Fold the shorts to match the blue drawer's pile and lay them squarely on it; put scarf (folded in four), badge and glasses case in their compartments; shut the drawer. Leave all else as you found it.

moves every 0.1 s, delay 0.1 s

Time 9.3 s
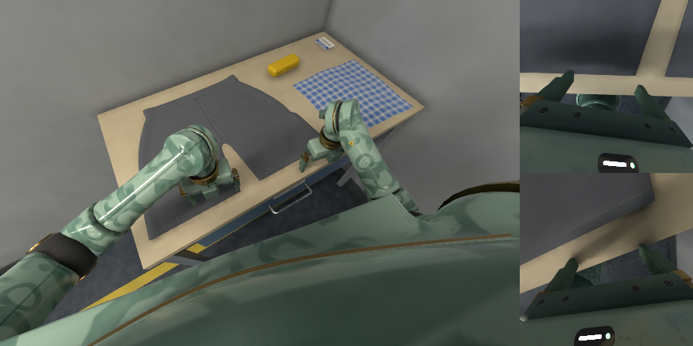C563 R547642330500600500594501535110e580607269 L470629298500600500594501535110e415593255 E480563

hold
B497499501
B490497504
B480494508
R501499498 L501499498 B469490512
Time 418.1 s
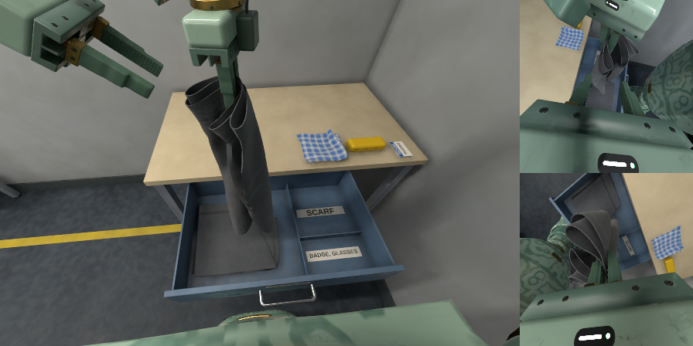C552 R488548324503600500519500598007e555492300 L462537319571570507511500401050e381542275 E494552

hold
hold
hold
hold
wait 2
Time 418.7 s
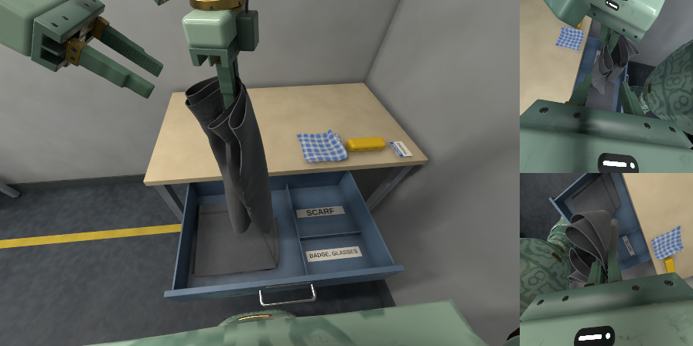C552 R488548324503600500519500598007e555492300 L462537319571570507511500401050e381542275 E494552

hold
hold
hold
hold
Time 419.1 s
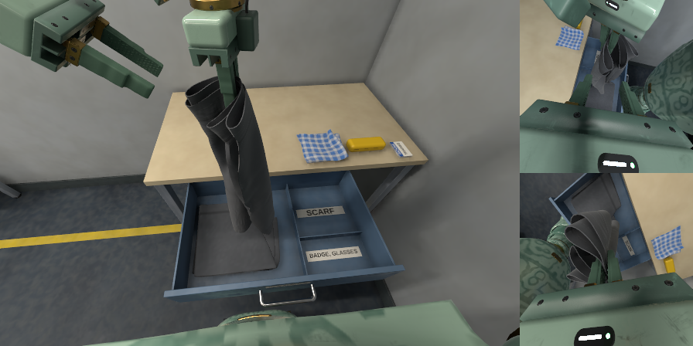C552 R488548324503600500519500598007e555492300 L462537319571570507511500401050e381542275 E494552

hold
L503502500
L507505501501500500495
L511508501
L512510501
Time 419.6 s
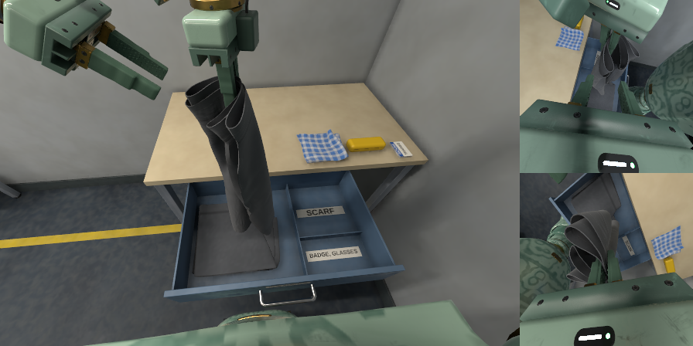C552 R488548324503600500519500598007e555492300 L465539320571570508510500401045e382543276 E494552

L513511501
L514511502500500500495
L513511503
L513511502
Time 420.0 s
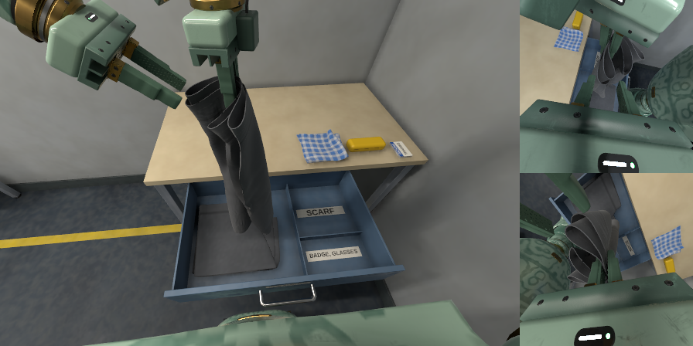C552 R488548324503600500519500598007e555492300 L471544321571570508510500401040e385546278 E494552

L513512502e508511506
L512512502500500500496e509512506
L512512503e508510505
L512511503500500500497
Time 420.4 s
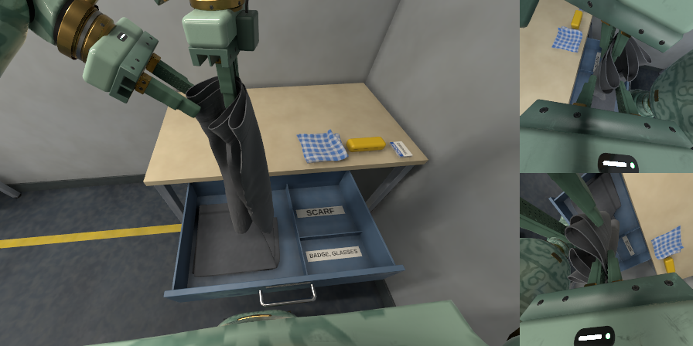C552 R488548324503600500519500598007e555492300 L476549322571570507510500401036e388550281 E494552

L510509502
L507507501
L504504500
L502501499
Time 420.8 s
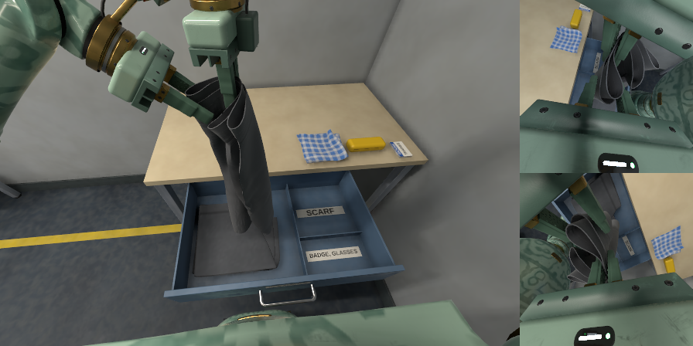C552 R488548324503600500519500598007e555492300 L479553323571570507510500401033e390553282 E494552

hold
L500499499500500500503
hold
L500499500500500500497
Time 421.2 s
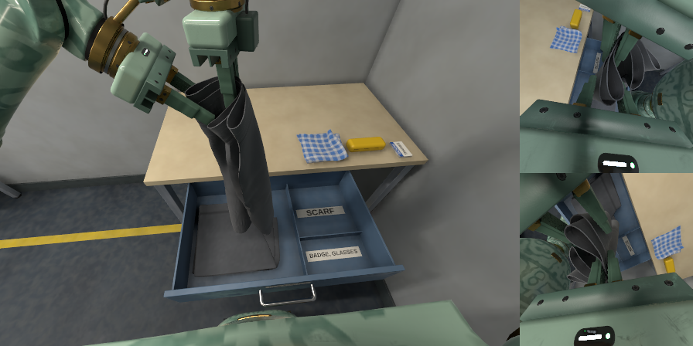C552 R488548324503600500519500598007e555492301 L479553323571570507510500401036e390553282 E494552

hold
hold
hold
L500501499501500500491
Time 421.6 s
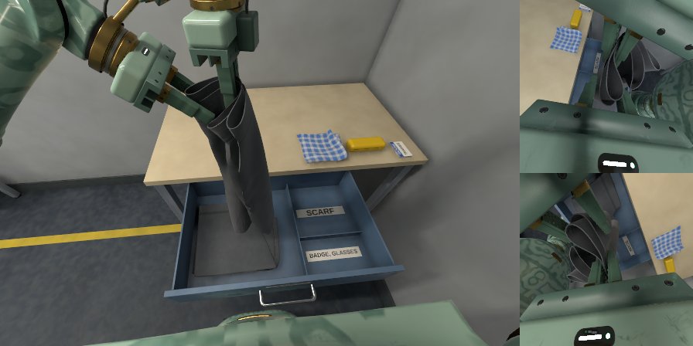C552 R488548324503600500519500598007e555492301 L479553323571570507510500401033e390552282 E494552

L500503500500500500490
L501503500500500500490
L501503500
L501502500500500500497
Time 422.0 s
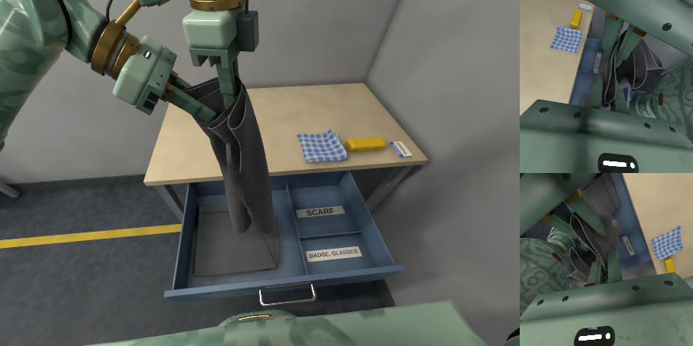C552 R488548324503600500519500598007e555492300 L479554323572569508510500401014e390553282 E494552

hold
hold
L500500499500500500494
L500500499500500500494
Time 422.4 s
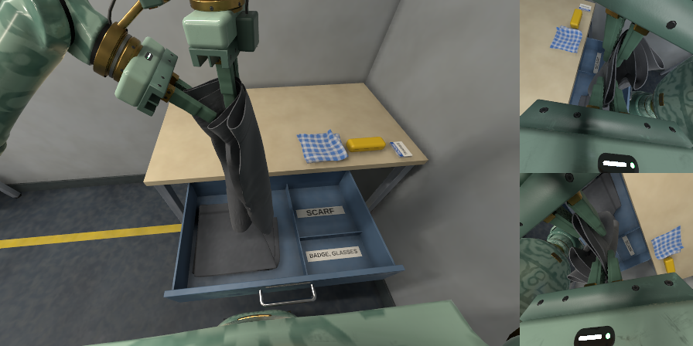C552 R488548324503600500519500598007e555492301 L479554323572569507510500401007e391554282 E494552

hold
hold
hold
hold
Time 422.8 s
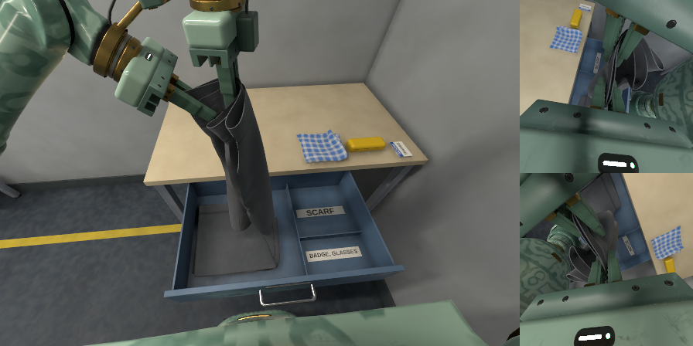C552 R488549324503600500519500598007e555492301 L479554323572569507510500401007e390554282 E494552

L500499499
hold
hold
hold
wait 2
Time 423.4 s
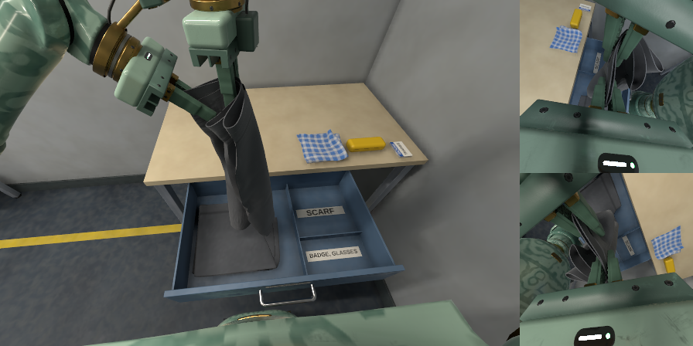C552 R488548324503600500519500598007e555492301 L479554323572569507510500401007e390554282 E494552

R500498499500500502500 L499499499500500502500
R499498499500499504500 L498498499500500504500
R499498499501498506500 L498498499500500506500
R498499499501497507500 L497497499499500507500
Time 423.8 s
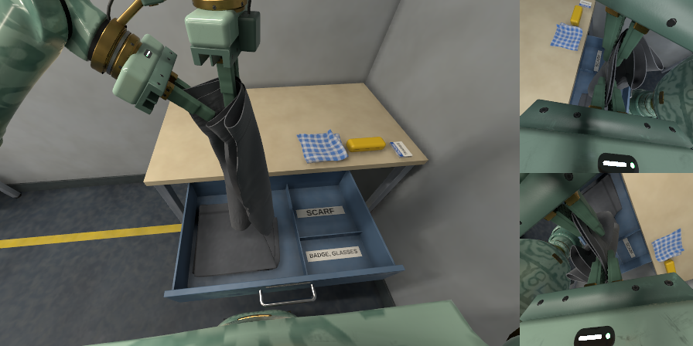C552 R487548324498600500517500599007e558493301 L479554323568573507510501401007e391551283 E494552

R497499499501497508500 L496497498499500508500
R497498499501497508500 L495497499499500508500
R497498499501497508500 L496497499499500508500
R497498499501497508500 L496496498499500508500
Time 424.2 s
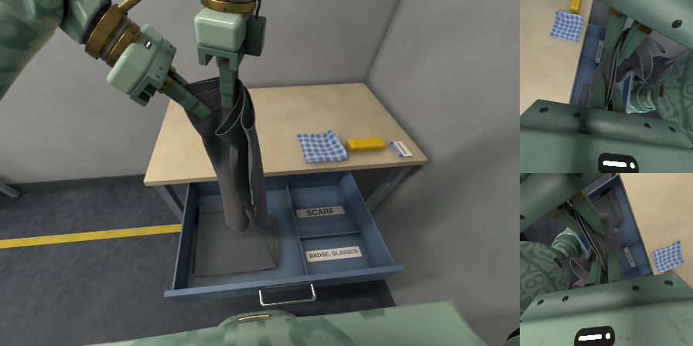C552 R486548324486599501513500599007e563496303 L477552323559580506510500401007e392544285 E494552

R497498499501497508500 L496497498499500508500
R497498499501497508500 L496496499499500508500
R497499499501496508500 L496497499500500508500
R497498499501497509500 L495497499500500508500
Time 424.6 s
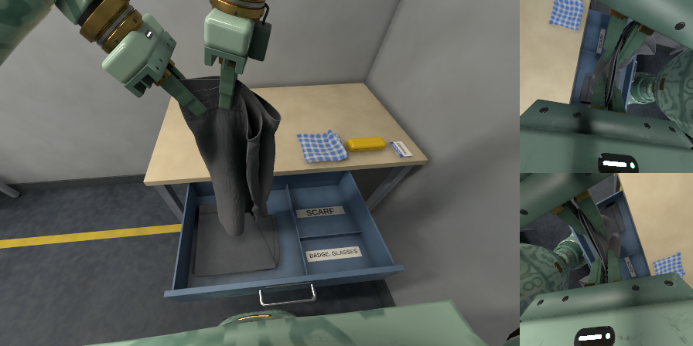C552 R485548324475597502508500600007e569499305 L475551323549587505510500401007e393537286 E494552

R496498499501497508500 L495497499499500508500
R496498499500497508500 L496496498499500508500
R496498499500496508500 L496497498499500508500
R497499499500497508500 L496497499499500508500
